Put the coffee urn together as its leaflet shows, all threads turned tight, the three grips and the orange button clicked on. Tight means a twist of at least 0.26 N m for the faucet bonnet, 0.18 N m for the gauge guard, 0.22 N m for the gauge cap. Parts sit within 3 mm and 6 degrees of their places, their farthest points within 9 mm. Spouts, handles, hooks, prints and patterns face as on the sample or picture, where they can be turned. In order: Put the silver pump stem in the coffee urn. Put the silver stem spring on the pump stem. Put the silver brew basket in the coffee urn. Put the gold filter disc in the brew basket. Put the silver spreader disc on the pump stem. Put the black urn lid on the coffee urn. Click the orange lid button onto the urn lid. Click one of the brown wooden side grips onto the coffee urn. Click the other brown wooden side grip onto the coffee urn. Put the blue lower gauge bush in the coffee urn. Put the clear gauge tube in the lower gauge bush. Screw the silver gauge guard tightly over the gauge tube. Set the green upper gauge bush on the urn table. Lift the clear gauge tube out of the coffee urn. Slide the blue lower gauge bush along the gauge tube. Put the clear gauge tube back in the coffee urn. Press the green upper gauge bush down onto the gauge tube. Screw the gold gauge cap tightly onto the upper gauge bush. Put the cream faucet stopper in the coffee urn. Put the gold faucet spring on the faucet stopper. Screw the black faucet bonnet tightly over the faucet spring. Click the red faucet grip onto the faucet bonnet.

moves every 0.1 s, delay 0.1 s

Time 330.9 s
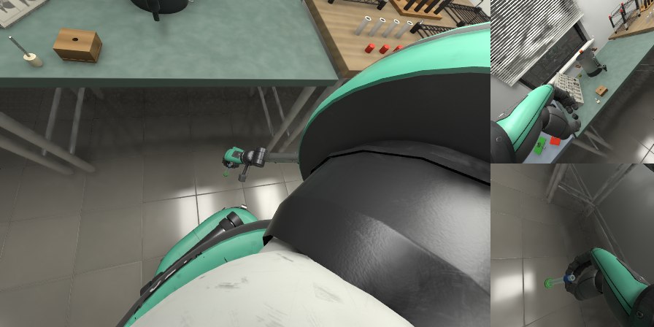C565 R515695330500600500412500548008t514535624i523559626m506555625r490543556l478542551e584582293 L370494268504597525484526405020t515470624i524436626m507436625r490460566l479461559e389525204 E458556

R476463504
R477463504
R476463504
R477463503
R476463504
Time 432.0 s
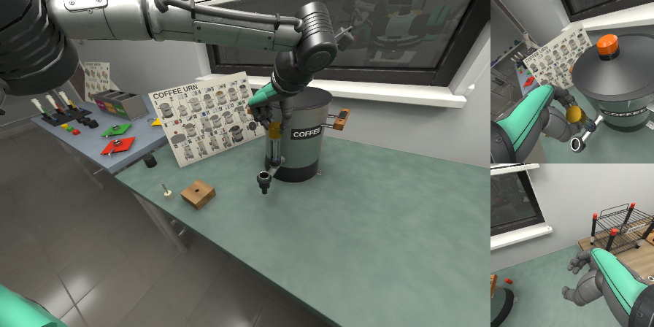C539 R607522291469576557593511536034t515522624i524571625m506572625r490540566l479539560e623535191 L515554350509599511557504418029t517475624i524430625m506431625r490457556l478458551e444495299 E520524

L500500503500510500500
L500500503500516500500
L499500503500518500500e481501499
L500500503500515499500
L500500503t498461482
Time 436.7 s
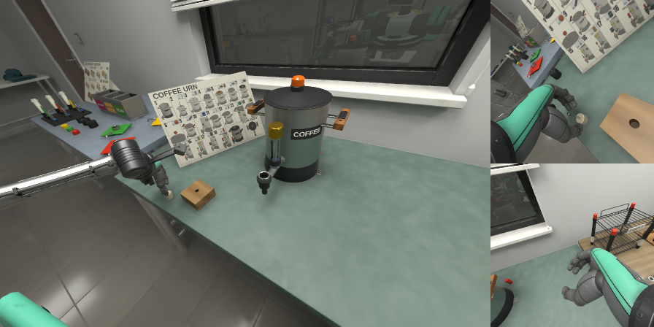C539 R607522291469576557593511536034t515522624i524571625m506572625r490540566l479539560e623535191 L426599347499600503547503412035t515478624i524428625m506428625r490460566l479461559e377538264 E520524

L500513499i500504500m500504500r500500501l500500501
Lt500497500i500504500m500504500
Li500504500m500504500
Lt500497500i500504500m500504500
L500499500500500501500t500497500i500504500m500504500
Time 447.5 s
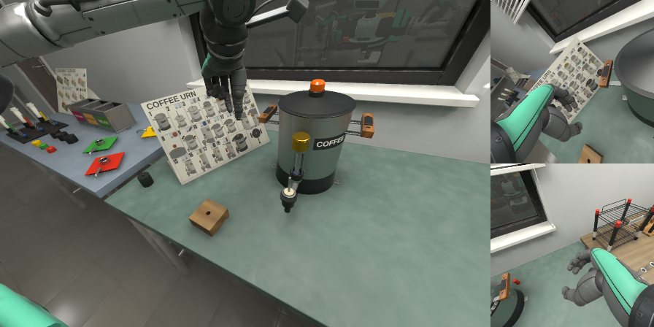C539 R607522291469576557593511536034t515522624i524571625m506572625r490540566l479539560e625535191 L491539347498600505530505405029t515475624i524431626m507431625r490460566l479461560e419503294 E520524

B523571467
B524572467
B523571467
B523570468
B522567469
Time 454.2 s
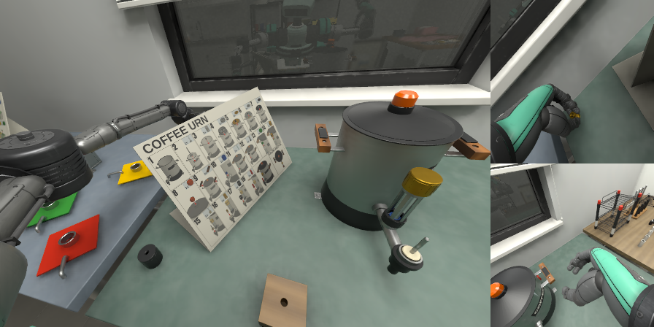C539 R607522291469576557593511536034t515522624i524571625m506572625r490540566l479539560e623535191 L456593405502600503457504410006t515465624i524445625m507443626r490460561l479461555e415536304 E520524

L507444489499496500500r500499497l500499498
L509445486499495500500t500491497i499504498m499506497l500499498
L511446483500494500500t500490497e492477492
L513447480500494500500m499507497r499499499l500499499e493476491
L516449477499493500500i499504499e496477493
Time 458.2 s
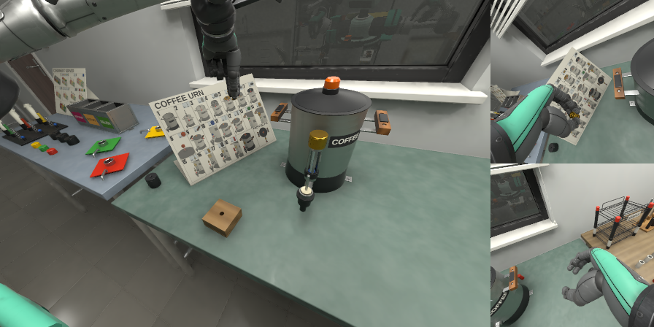C539 R607521291469576557593511536034t515522624i524571625m506572625r490540566l479539560e623536191 L490534362500600502513502401006t515465623i524446625m506443625r490457556l478458551e418503297 E520524

B481449525
B482453523
B484457521
B485461518
B487466516
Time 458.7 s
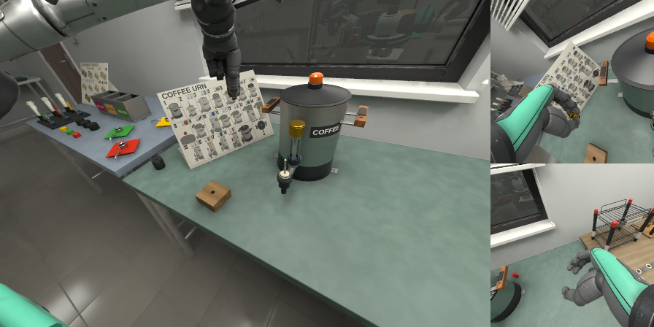C539 R607521291469576557593511536034t515522624i524571625m506572625r490540566l479539560e623536192 L490534362500600502513502401006t515465623i524446625m506443625r490457556l478458551e418503297 E520524

B489471514
B491476512
B493482509
B495488506
Lt500491498i499505498m500507497 B497493503
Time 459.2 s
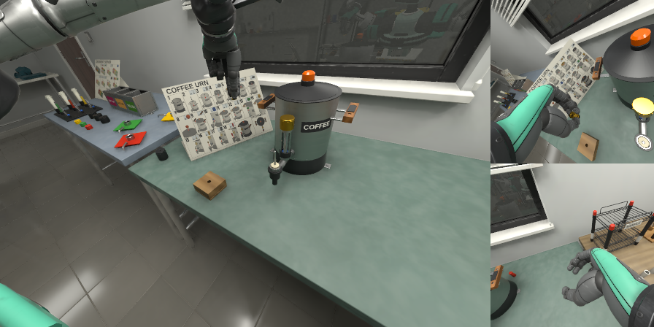C539 R607522291469576557593511536034t515522624i524571625m506572625r490540566l479539560e622536192 L490534362500600502513502401006t515465623i524446625m506443625r490457556l478458551e418503297 E520524

hold
hold
hold
hold
hold
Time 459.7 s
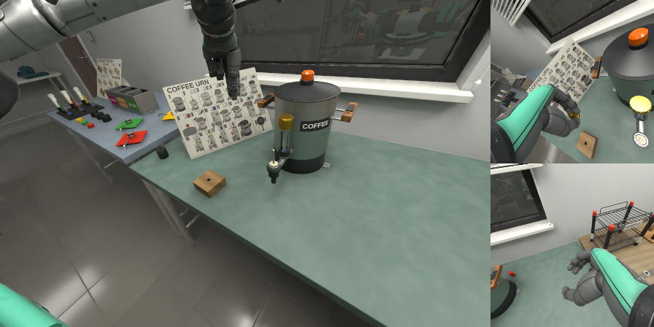C539 R607521291469576557593511536034t515522624i524571625m506572625r490540566l479539560e623535191 L490534362500600502513502401006t514466624i524447625m507443625r490457556l478458551e418503297 E520524

L501500498
L508506494500498500500
L516513489500495500500
L525521483500490500500
L530525479500486500500
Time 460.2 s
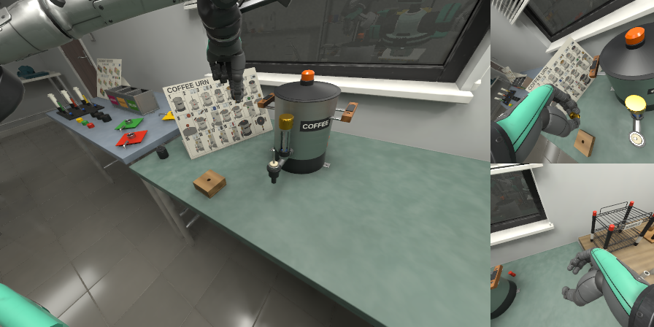C539 R607521291469576557593511536034t515522624i524571625m506572625r490540566l479539560e623536191 L493537359500600502515502401006t515466624i524447625m507443625r490457556l478458551e420503298 E520524

L533528477500485501500e532497508
L532530479499486501500t500489497i499503499e536498508
L530533482499488500500e534503508
L526534485500490500500e529506507
L518531490500493500500
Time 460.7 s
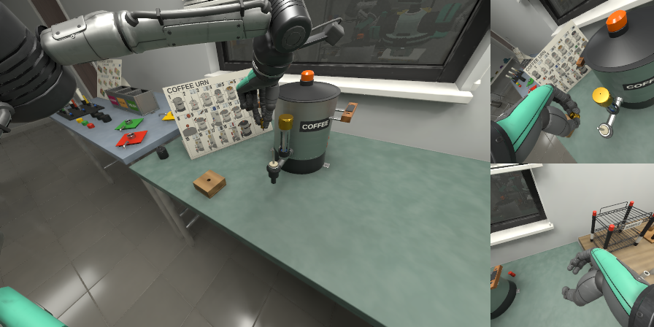C539 R607522291469576557593511536034t515522624i524571625m506572625r490540566l479539560e623536191 L509551349500600501538501407006t515465624i524446625m507443625r490457556l478458551e435503302 E520524

L511522494500496500500
L505513497
L501505499500499500500
hold
hold
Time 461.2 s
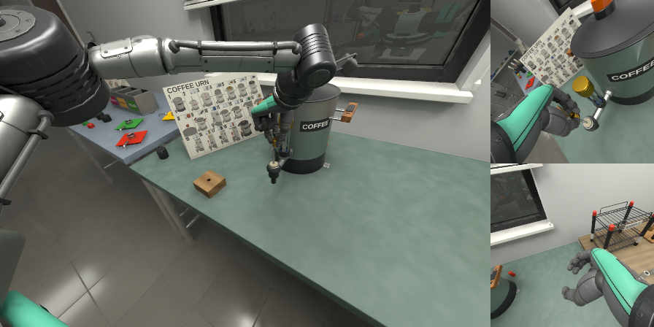C539 R607522291469576557593511536034t515522624i524571625m506572625r490540566l479539560e623535191 L514562346499600501545501411006t515465624i524446625m507443625r490457556l478458551e442506304 E520524

hold
L498501498
L497504497
L497506497499500500500
L498506499
L499506500
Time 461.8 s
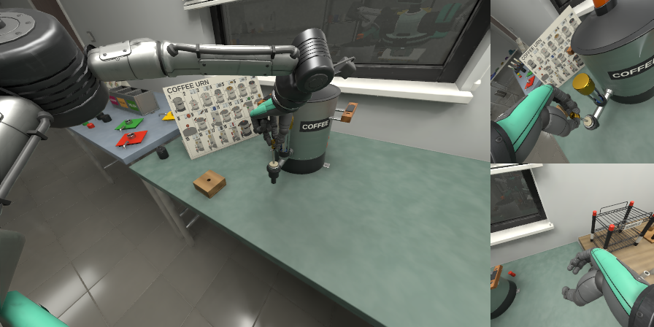C539 R607522291469576557593511536034t515522624i524571625m506572625r490540566l479539560e623536191 L513563346499600501545501411006t515465624i524446625m507443625r490457556l478458551e441507305 E520524

L500506500
L500504500
L500502499
hold
hold
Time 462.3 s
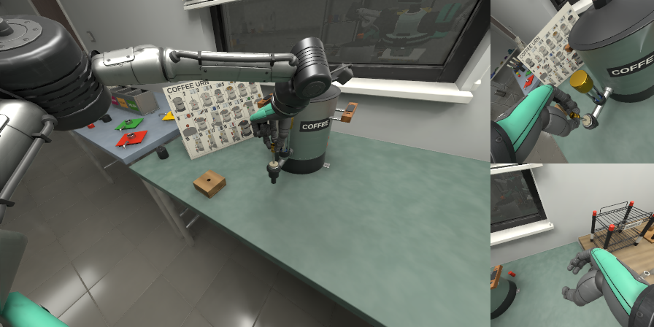C539 R607522291469576557593511536034t515522624i524571625m506572625r490540566l479539560e623535191 L513565345499600500545501411006t515465624i524446625m507443625r490457556l478458551e441508305 E520524

hold
L501508500501500503500
L501517500502500506500
L502522499503500507500
L502519500503500505500
L501516500502500503500e507504501
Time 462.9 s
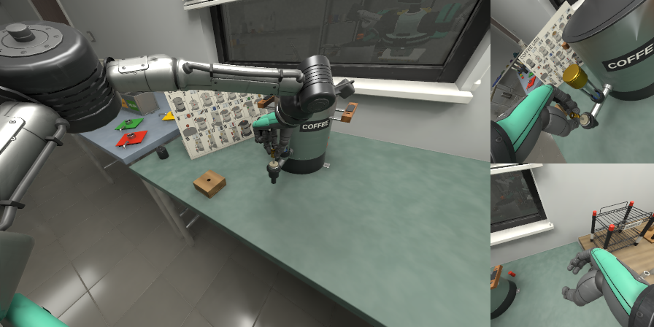C539 R607522291469576557593511536034t515522624i524571625m506572625r490540566l479539560e623535191 L513571345493600503545505411006t515465624i524446625m507443625r490457556l478458551e445509306 E520524

L500511500t501490497e504502501
L500506500e502500500
hold
hold
hold
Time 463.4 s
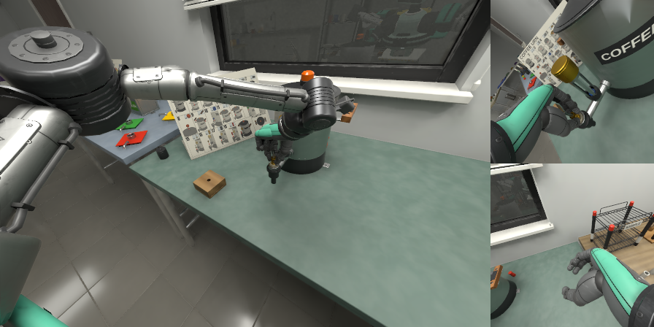C539 R607522291469576557593511536034t515522624i524571625m506572625r490540566l479539560e623536191 L514576346491599504544508411006t515465624i524446625m507443625r490457556l478458551e447511306 E520524

hold
Lt500495498i499502499m500504498
L500501500t501500500i500499500m500501500
Lt500501500m500499500
L500500499t500501500i500498500m500498500
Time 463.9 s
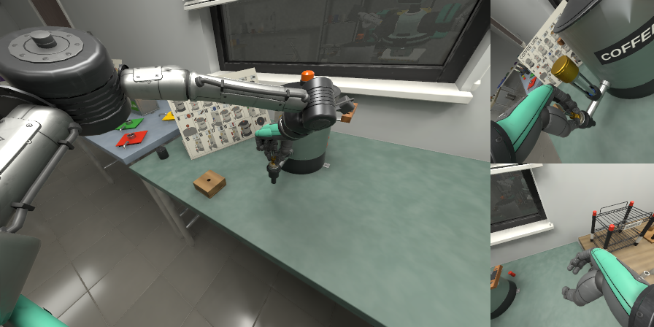C539 R607522291469576557593511536034t515522624i524571625m506572625r490540566l479539560e623535191 L514576346491599504544508411007t515466624i524446625m507443625r490457556l478458551e447511306 E520524

L500498499t500502500i500498500m500497500
L500495500t500502500i500497500m500497500
L500485500t500507500i500489500m500492500r500500503l500501503
L499475500t500501500i500495500m500498500r500501504
L498471499t500505500i500492500m500495500r500502507l501502506
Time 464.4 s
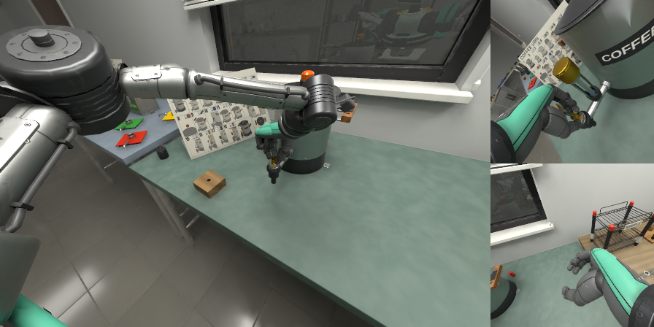C539 R607522291469576557593511536034t515522624i524571625m506572625r490540566l479539560e623535191 L514574345491599504544508411017t515470624i524440625m507437626r490458557l478459551e447510306 E520524

L495474499t500509500i500490500m500491500l500501503
L483479500499500500500t500514500i500485500m500485500r500500503l500500503e481490495
L468484502499500499500t500514500i500486500m499486500r500500502l500500502e467491494
L453490507t500509500r500500502e455496493
L445493512500500499500t500504500e447502491
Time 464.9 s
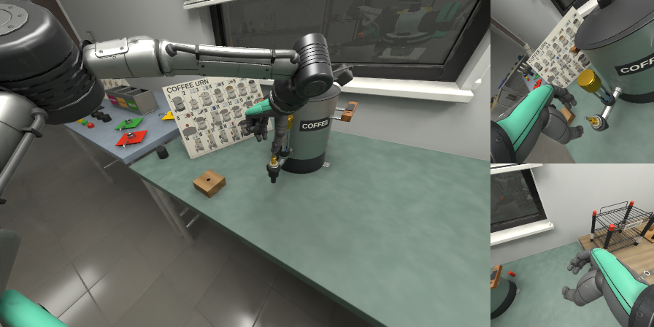C539 R607521291469576557593511536034t515522624i524571625m506572625r490540566l479539560e623536192 L507562345491600504544507411048t515485625i524422625m507422626r490459564l478460557e439505303 E520524

L442499517r500500502l501500501e447509490
L443502520499500499500e449511487
L444507524e455513486
L445509526500500499500l500501501e460516486
L447511527e465516486
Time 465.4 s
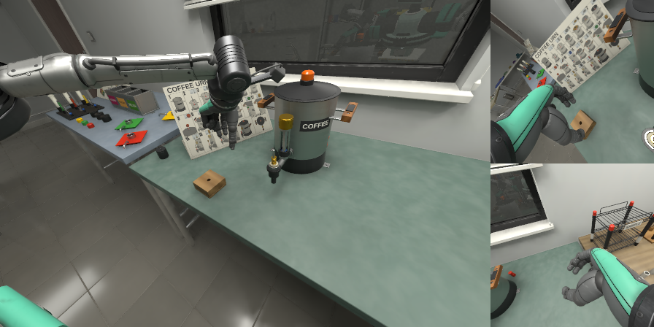C539 R607521291469576557593511536034t515522624i524571625m506572625r490540566l479539560e623535191 L479562354493600503544506411055t515489625i524418625m506418626r490459566l479460559e414509298 E520524

L448512528e470515486
L449514529500500499500e476515488
L449515531e480516490
L450516532e483515491
L451517531e487514493
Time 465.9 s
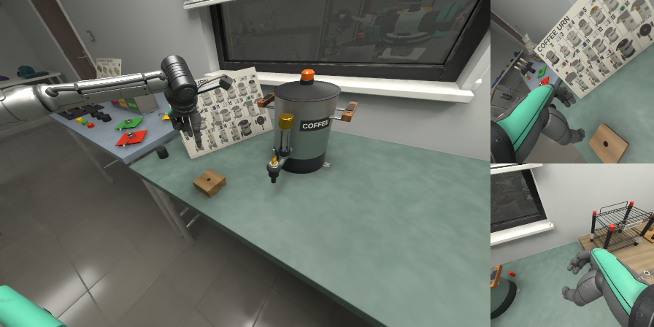C539 R607521291469576557593511536034t515522624i524571625m506572625r490540566l479539560e623535191 L453568369495600503544505410055t515489625i524418625m506418626r490459566l479461560e400517291 E520524

L452518531501500499500e490513495
L453519531e494510497
L453520532e498507501
L453521532
L453521531501499499500
